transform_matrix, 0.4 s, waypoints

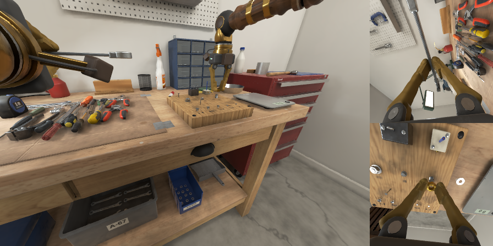R 597 -371 78, 0 0 -100, -8 -100 0, 18. L 482 81 183, 100 5 0, 0 0 -100, 4. Camera 173 -37 172, 82 -36 -45, -40 -92 1
right matrix: 0.997 -0.079 -0.005 0.597 -0.079 -0.997 0.004 -0.371 -0.005 -0.004 -1.000 0.078; gripper: 0.018
left matrix: 0.052 0.003 0.999 0.482 -0.999 0.001 0.052 0.081 -0.001 -1.000 0.003 0.183; gripper: 0.004

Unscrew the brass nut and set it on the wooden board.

right matrix: 0.973 -0.230 -0.004 0.554 -0.230 -0.973 0.005 -0.367 -0.005 -0.004 -1.000 0.057; gripper: 0.010
left matrix: 0.052 0.004 0.999 0.482 -0.999 -0.001 0.052 0.081 0.001 -1.000 0.004 0.184; gripper: 0.000
